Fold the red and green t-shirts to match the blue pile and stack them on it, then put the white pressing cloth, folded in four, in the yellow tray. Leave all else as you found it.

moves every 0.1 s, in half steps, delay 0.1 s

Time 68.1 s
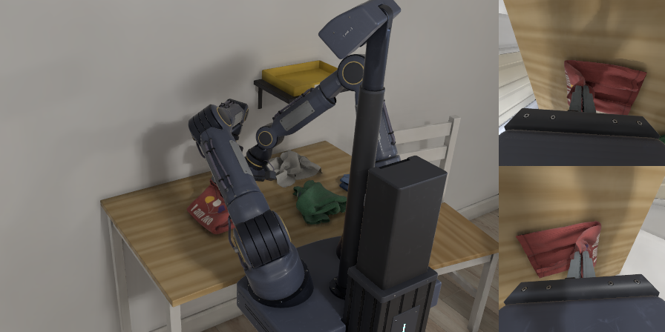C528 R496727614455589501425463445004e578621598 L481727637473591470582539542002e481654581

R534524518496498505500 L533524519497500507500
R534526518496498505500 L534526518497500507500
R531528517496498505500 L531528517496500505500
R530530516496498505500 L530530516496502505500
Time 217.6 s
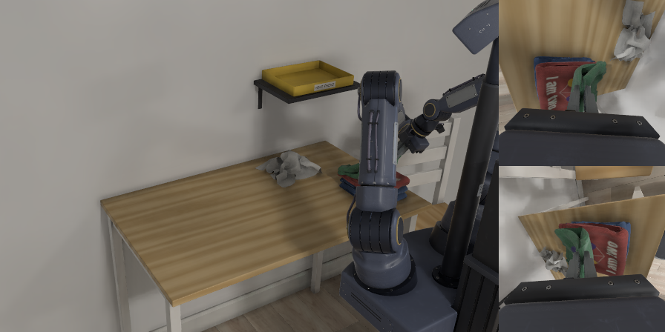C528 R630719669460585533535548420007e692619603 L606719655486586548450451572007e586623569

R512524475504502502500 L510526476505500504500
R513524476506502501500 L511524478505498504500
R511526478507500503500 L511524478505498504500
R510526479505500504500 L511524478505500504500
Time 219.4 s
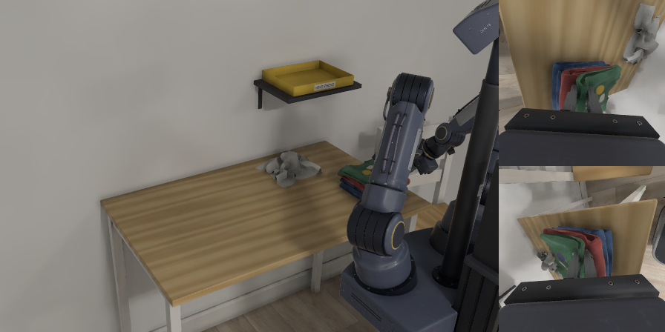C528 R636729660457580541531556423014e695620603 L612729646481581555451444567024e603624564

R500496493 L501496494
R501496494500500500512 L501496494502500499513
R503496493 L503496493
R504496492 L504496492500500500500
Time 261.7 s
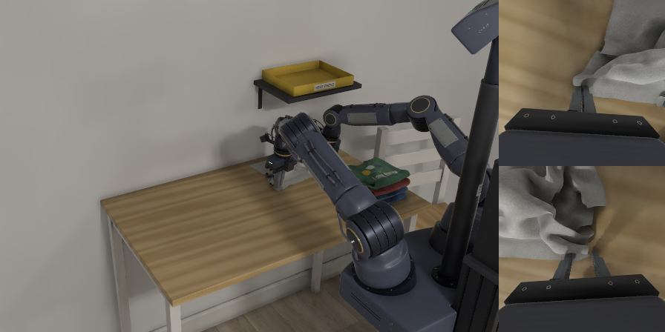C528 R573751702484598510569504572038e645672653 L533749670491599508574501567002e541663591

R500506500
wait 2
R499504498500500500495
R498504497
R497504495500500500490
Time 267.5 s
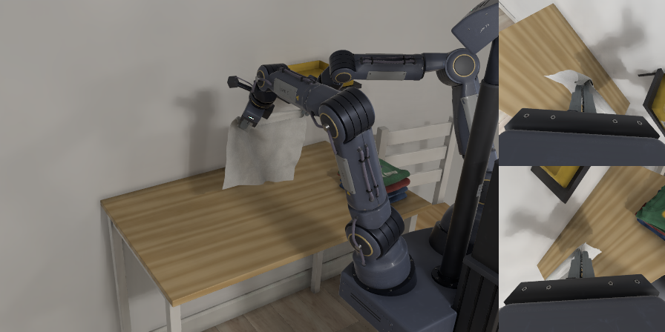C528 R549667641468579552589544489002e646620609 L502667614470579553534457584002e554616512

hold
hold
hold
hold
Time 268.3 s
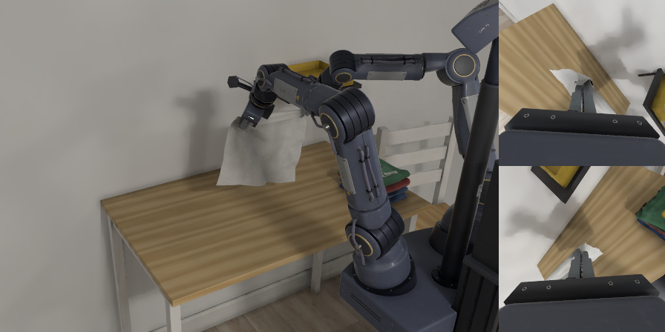C528 R549667640468579552589544489002e646620609 L502667614470579553534457584002e554616512

hold
hold
hold
hold
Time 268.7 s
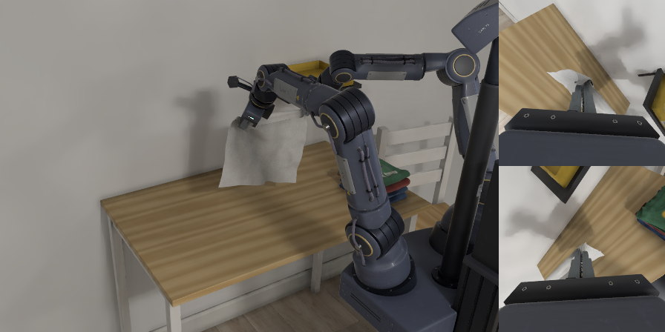C528 R549667640468579552589544489002e646620609 L502667614470579553534457584002e554616512

hold
hold
hold
hold
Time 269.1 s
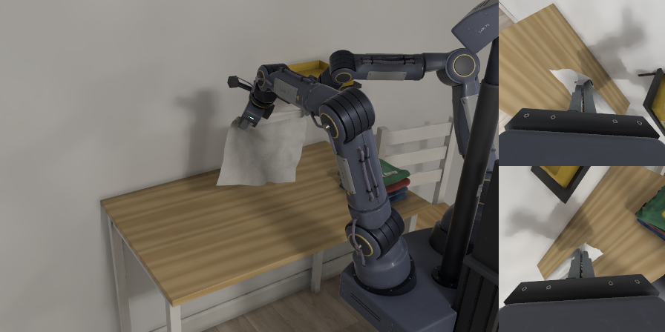C528 R549667640468579552589544489002e646620609 L502667614470579553534457584002e554616512

hold
hold
hold
hold
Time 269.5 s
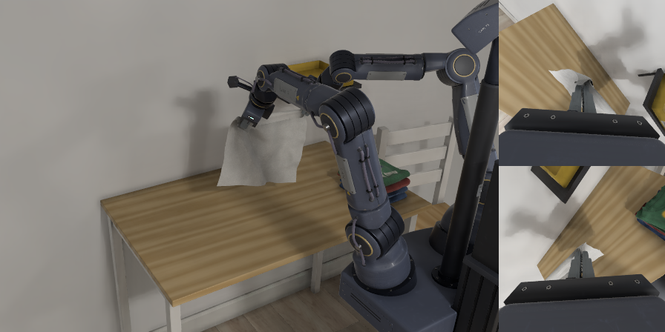C528 R549667640468579552589544489002e646620609 L502667614470579553534457584002e554616512

hold
R514504493498502497500 L510508486497496499500
R522508480494502495500 L522516475493496497500
R528512473493502493500 L528518471492498496500
R529516472493502493500 L528520471492498496500
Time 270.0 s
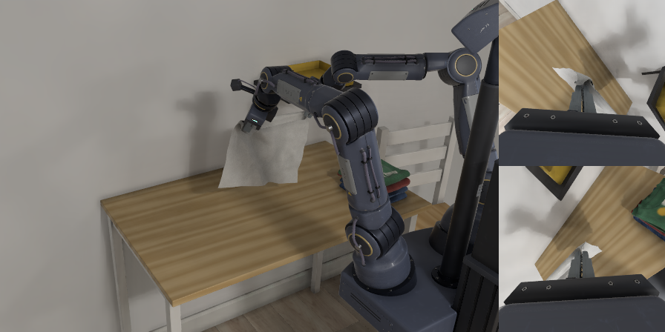C528 R551668637469581550590542487002e647620608 L505669611471581551532458585002e556615510

R528518471493502493500 L529524468491498497500
R529520468491502494500 L530526467491498497500
R533522463490502492500 L533530463489498495500
R538524459490502492500 L538534459488498494500
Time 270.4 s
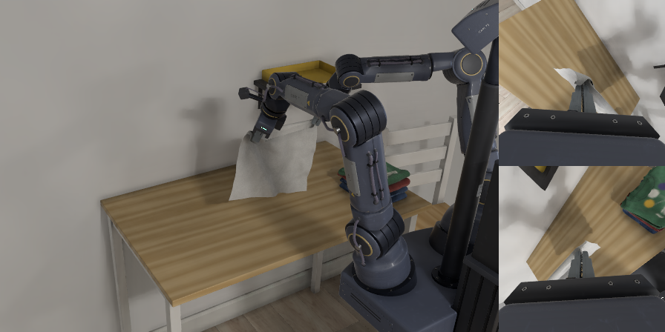C528 R557672631474585546591537484002e650619608 L512674604473585545530463588002e559615507

R540530455487500492500 L540536455488498494500
R545534452487500492500 L542540452487500492500
R543536453487500492500 L540542453487500492500
R538538457487500492500 L537544455487500492500
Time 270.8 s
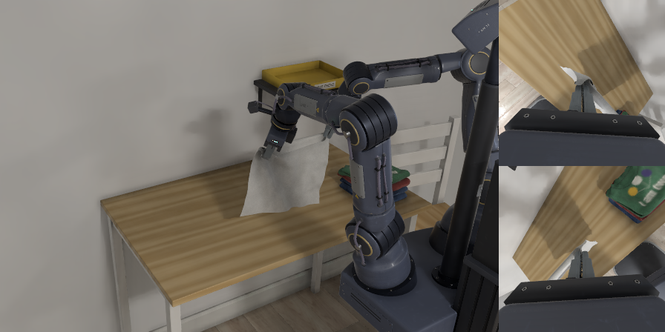C528 R565679621478590538593531481002e654617606 L520682595477590538528469591002e563615502

R530538467487500492500 L529544465485500493500
R523536477488502494500 L520540476487500495500
R513536491491502494500 L509538489489500495500
R503536501492500496500 L502536499492500496500
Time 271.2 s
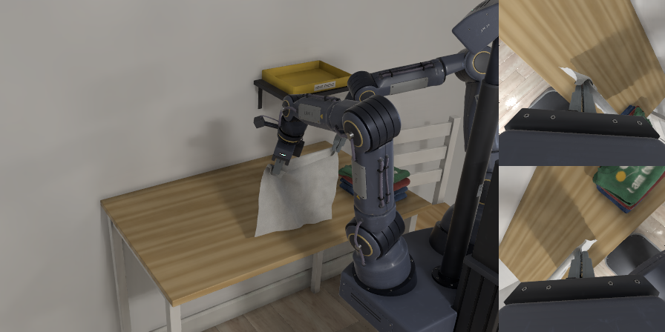C528 R570687615483594530595524478002e657617606 L525691588482594529527476593002e564615501

R497534509495500496500 L496536508495500496500
R495532513495500496500 L494534512495500496500
R493534517495500496500 L491534516493498497500
R492536523495500496500 L489532520494498499500
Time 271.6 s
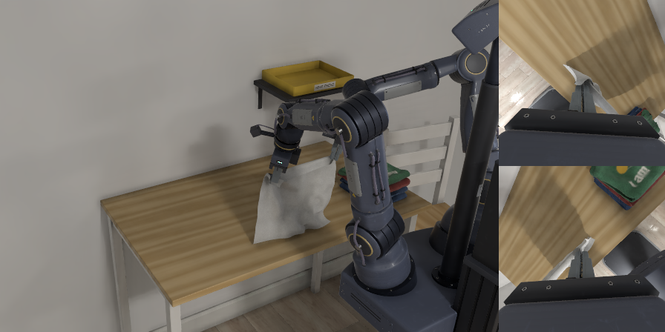C528 R569695617486596526595520477002e654619609 L524699590485596525526479594002e560615506

R486538529496500498500 L485534525496500498500
R480540538496500498500 L481538533496500498500
R474544550496502498500 L475540541496500498500
R469546558496502498500 L473540548497500499500
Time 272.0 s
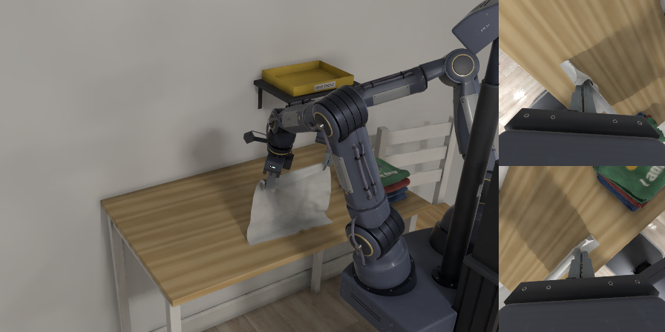C528 R566702622487597523596518477002e648622614 L521706596486597522526482595002e551616515

R467544562496500498500 L470540552497500499500
R467542562 L470538552496500498500
R468542563499500498500 L470536552496500498500
R467540562498500497500 L470532552497498499500
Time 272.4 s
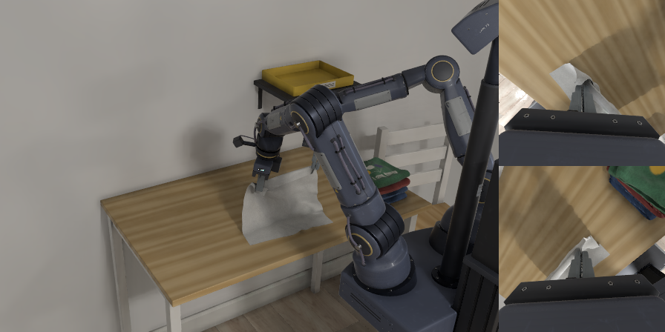C528 R558713636489597519596515476002e640629620 L514716608489598519526485595002e541621529

R469538560496500498500 L470530552497498499500
R469536560496500498500 L470530552497500499500
R471532557 L472526551497500499500
R472528554499500498500 L474520547497500499500
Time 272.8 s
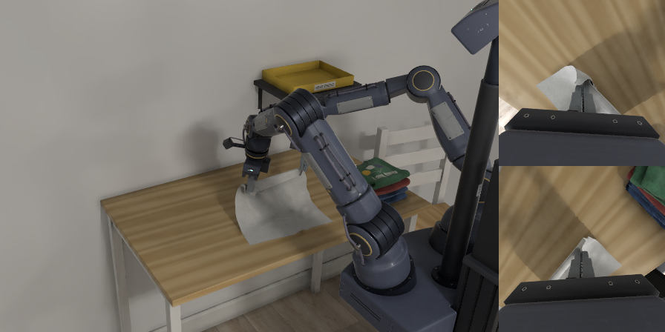C528 R551720647491598516596513476002e631639627 L508723618490598516525487596002e533628542

R474522550 L476516543497500499500
R477520548 L477514540
R479516544 L479512539
R481514540 L481508535
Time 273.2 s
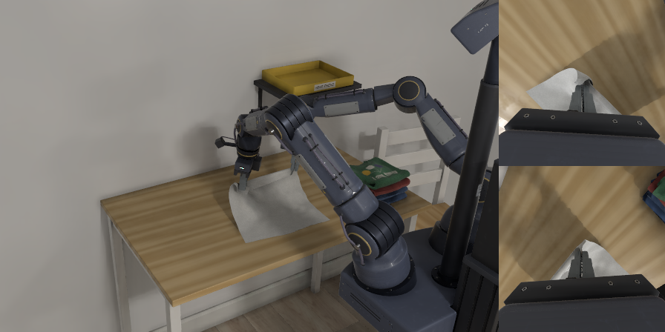C528 R545726659492599515596512476002e624648630 L501728629491599514525488596002e528635552

R483512536 L481506533
R484508530 L485504527
R493502517 L491502516
hold
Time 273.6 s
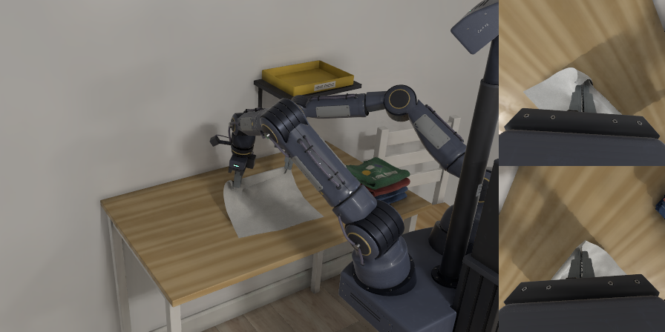C528 R540728666492598515596512476002e619656632 L497729636491599514525488596002e526640558

R503498501 L502496499
R503498501
hold
hold
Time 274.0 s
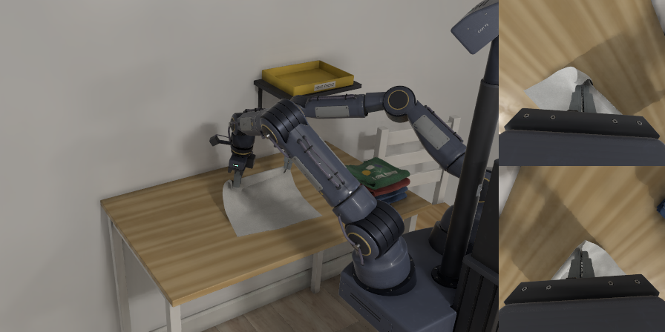C528 R540728666492598516596512476002e618656632 L497729636491599515525488596002e526640559

R510498483500502500500 L505502489
R516498470498504501500 L511506480500502500500
R518498463e518482502 L513508476501504502500
R518500463498504501500 L514510478501504502500
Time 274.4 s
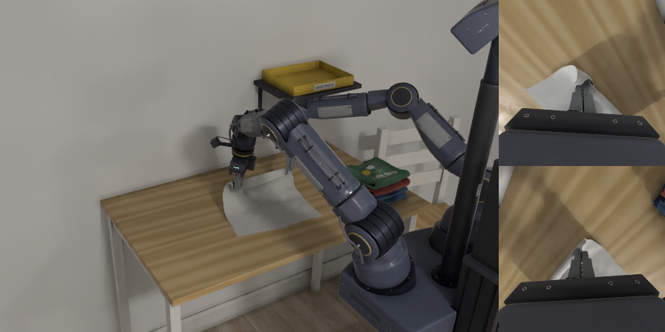C528 R542728663492598515596512474002e620654631 L498730634491598515526488596002e526640557

R517500461 L512510479500504500500
R517498461498504501500 L511508478500504500500
R518500459 L512510479500504500500
R520504459500502500500 L512510479
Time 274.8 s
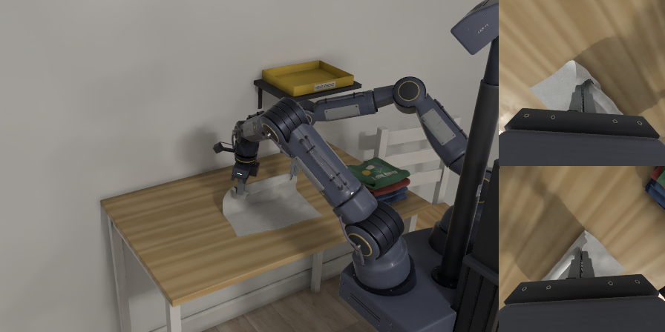C528 R545729654491598515595513472002e624649631 L501733629491598515529488595002e526638554

R519508460500504500500 L510510479498502501500
R519510460 L510510479498504501500
R519510460 L511512480
R517512464500504500500 L509512482500502500500
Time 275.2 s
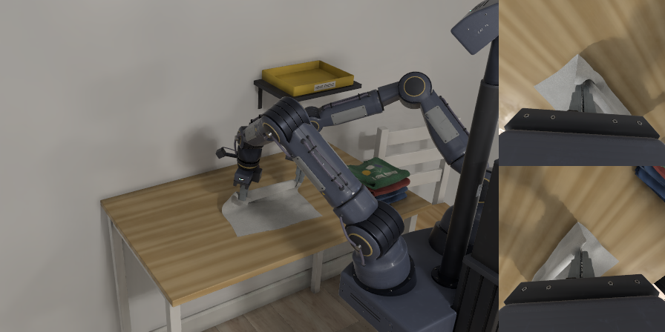C528 R548730647491598515594513470002e627644628 L502735625491598515531489594002e527636552

R516514467 L507512483500504500500
R514518468498504501500 L509514484
R514520471 L509514484501502502500
R515522473500504500500 L509514484499504503500
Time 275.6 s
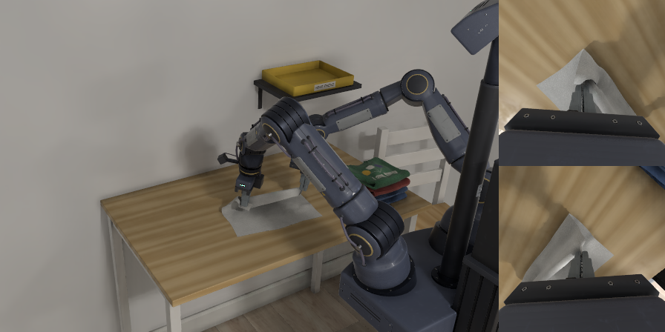C528 R551734639491598515594513468002e627642627 L504738622491598515533488594002e526636550

R513524474 L507514485
R512524475500502500500 L506514488500502500500
R511522480 L505512489500502500500
R509520484498502501500 L506512491
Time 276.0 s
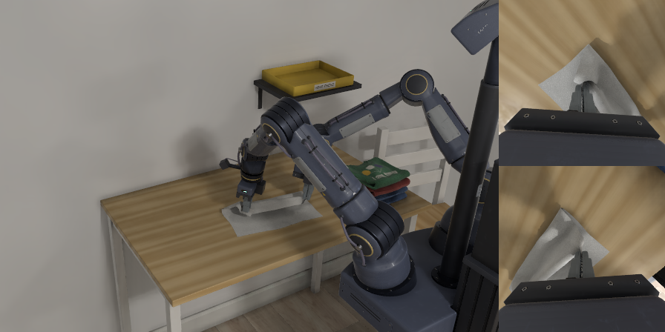C528 R554740633491598515593514466002e626641625 L505742619491598515535489593002e526636550

R510518486 L504510492500502500500
R510518486500502500500 L504510492
R506518488 L504510495500502500500
R506516491500502500500 L504510495
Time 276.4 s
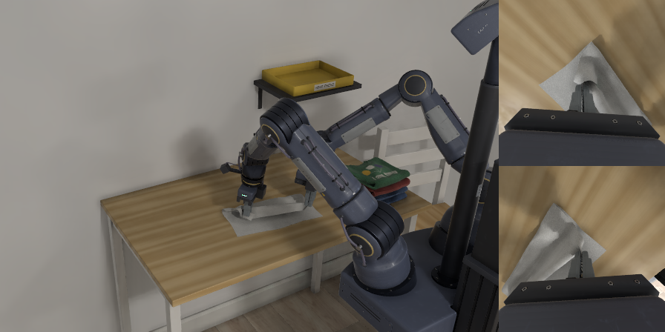C528 R555744631491598515593514465002e625641625 L506745617491598516536489592002e526636550

R504510495
R503502498500502500500
hold
hold
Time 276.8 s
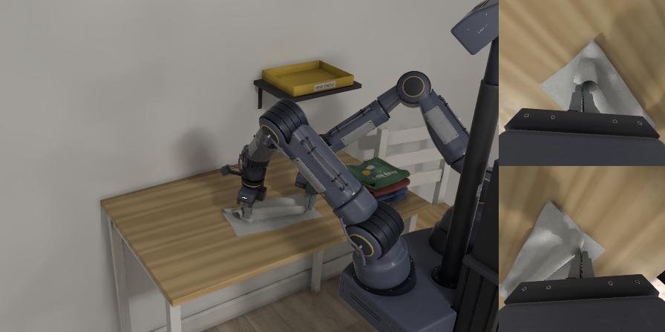C528 R556746630491599515592514464002e624642624 L506746617491598515537489592002e525637550

hold
hold
L503496501
L504496502
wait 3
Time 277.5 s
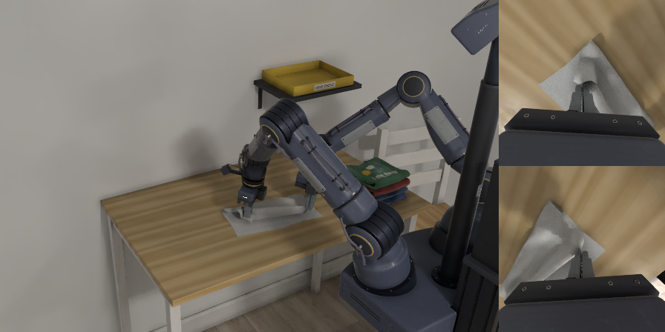C528 R556746630491599515592514464002e624642624 L506746617491598515537489592002e525637550

R510500490499500498500 L509498482498500501500
R516500481496500498500 L518496466496500501500
R517498479496500498500 L518496463494500499500
R516498481496500498500 L516498467496500498500
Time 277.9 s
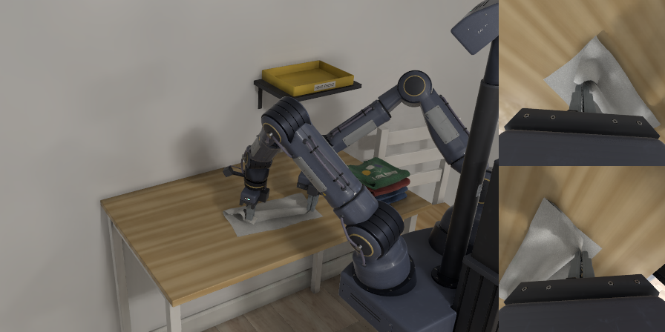C528 R557746627492599513592512464002e625641624 L508746613491599514537490592002e526635549

R514502481496500498500 L516502470496500498500
R513502484496500498500 L515502473496500498500
R511504485 L512504475
R511506488498500497500 L513506476497500499500
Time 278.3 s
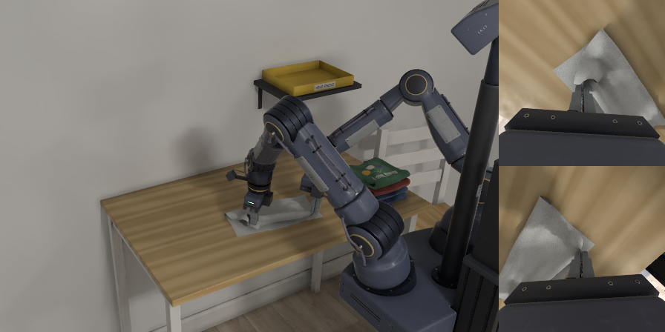C528 R560747624493599511593510464002e626641624 L511746607493599511537492593002e527633546

R509508489 L512510479496500498500
R509510492497500499500 L510510483
R507506493 L505508489
hold
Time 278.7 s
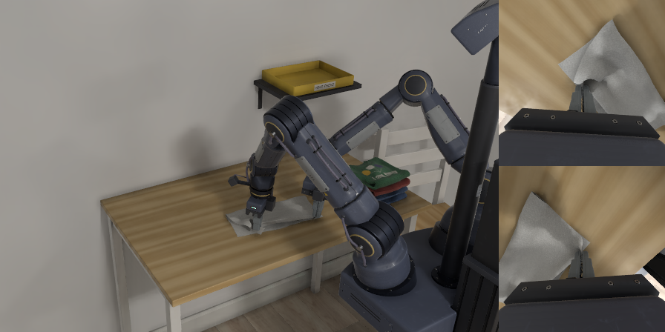C528 R561748622495599509593509464002e625641624 L513748603494599509537493593002e527633545

L502498499
hold
R503500501499500498510 L502498499498500501506
R504500499499500498506
R506498498500502500510 L501498497500500500510
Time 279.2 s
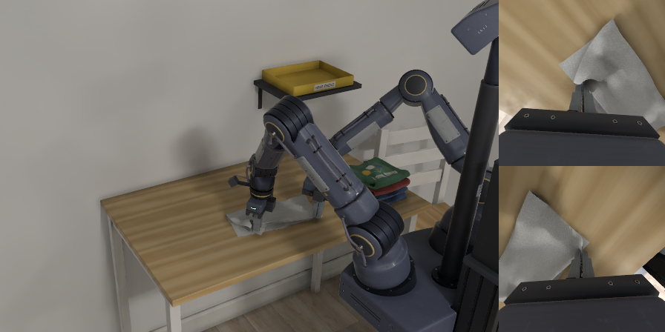C528 R561749621494599509593509464002e625641624 L513749603494599509537493593002e527633545

R508498497 L500498493
R510500498502500499514 L499498491500500500516
R508498497 L500498493
R508498497500500500506 L500498493500500500522
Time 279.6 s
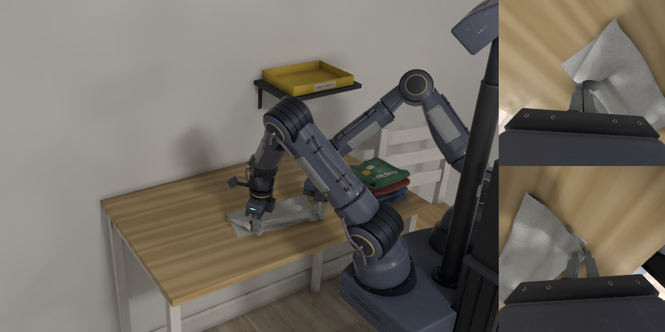C528 R563749621495599509593508463018e626641624 L513749602495599509537494593002e527633544

R509498496 L499498491
R509498496500500500503 L499498491500500500503
R511494495 L498494490
R514490495500500500503 L496490488500500500503
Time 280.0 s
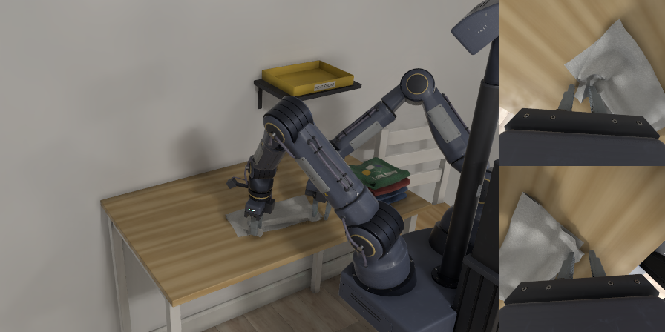C528 R564749620495599509593508463027e626640624 L512749600495599509537494593027e527632543

R514486495 L498486487
R512482496 L498482487
R509476496500502500500 L499476488500498500500
R509472496500504500500 L498472490500496500500
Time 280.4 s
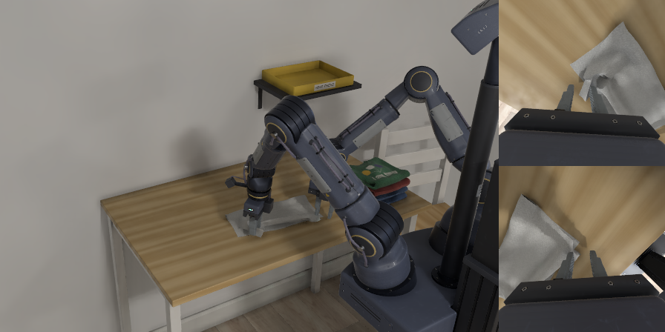C528 R566746620495599509593508463030e629638623 L511746597495599509537494593030e528631540

R507468495500506500500 L500466493500496500500
R506466498 L501464494500496500500
R504476499 L501476497
hold
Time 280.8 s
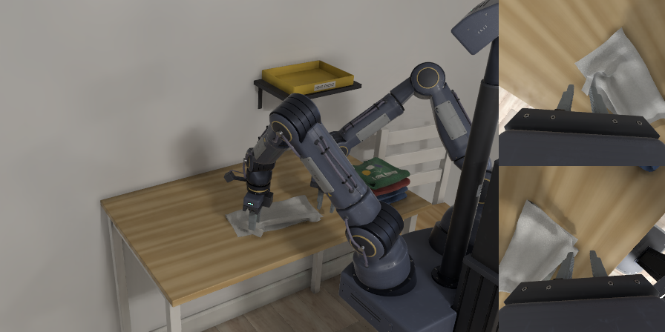C528 R567741619496599509592508461030e632634622 L511741596495599509535494594030e531628535

L502498499
hold
R502498499
R498498497500488500500 L506498501498506501500
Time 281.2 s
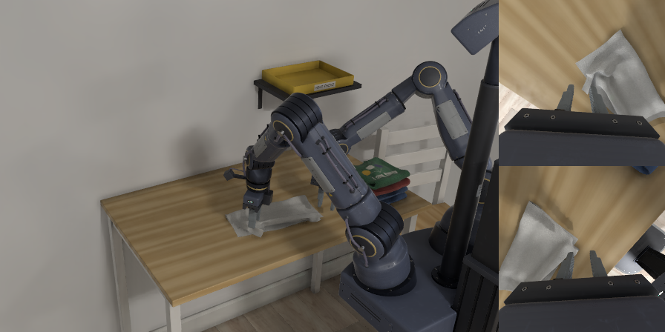C528 R568739619496599509592508461030e633634622 L510739596495599509534494594030e531627535

R493500497499474498500 L509500503497512499500
R493502497498468497500 L512502504497516499500
R493504497498468497503 L511502502497518499503
R496504498499470498500 L510502500497518499500
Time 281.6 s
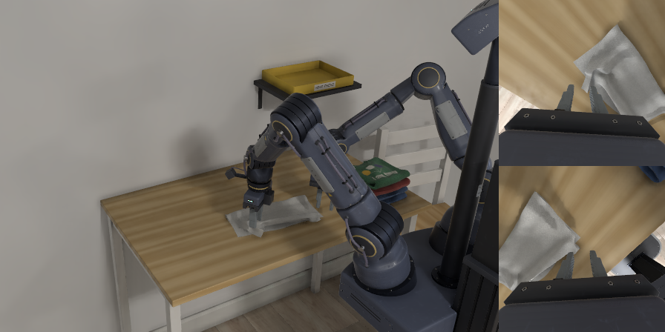C528 R566739619496600508597506475030e632636624 L512739596496600508541495591030e531628536

R496504498499470498500 L508504502497516499500
R493504497499468498500 L508506502498516501500
R494506499498468497500 L508506502498516501500
R496508498498470497500 L508504502497516499500
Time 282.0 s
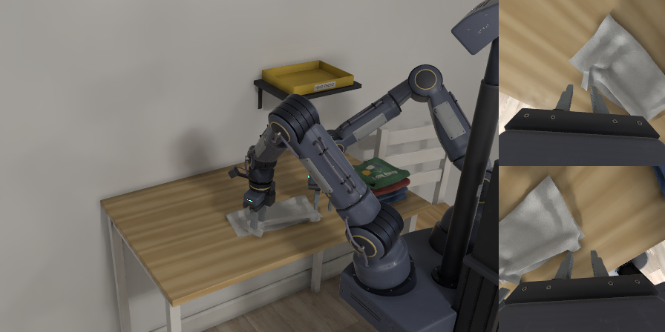C528 R564740618496600506600504498033e631638626 L513740596497600506552497585033e530629537

R498508497499470498500 L507506503497516499500
R496508498499470498500 L506508501497516499500
R497508499499474498500 L507508500497516499500
R497512499499476498500 L506510501497516499500
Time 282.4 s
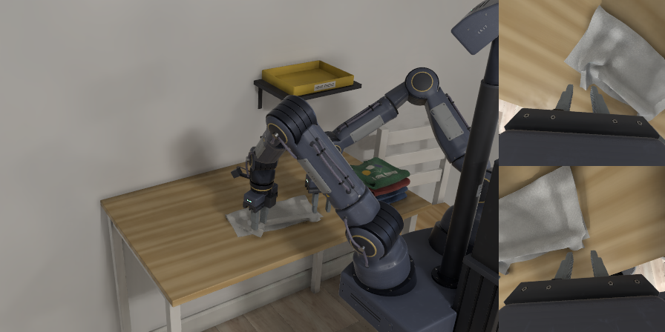C528 R563742618497600504598502520033e630642629 L514742597498600504562498578033e528630538

R499514498498476497500 L506512501497514499500
R499514498498476497500 L506514501497514499500
R499514498497476499500 L504514502497514499500
R500510500498484501500 L503508501497510499500
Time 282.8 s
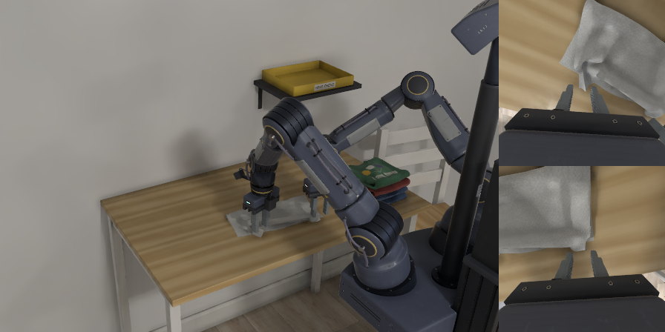C528 R562745618499600502593500538033e628645631 L515745597499600502571499571033e526632540

R502502499500496500500e498510508
R502498499
hold
R503500501 L503500501
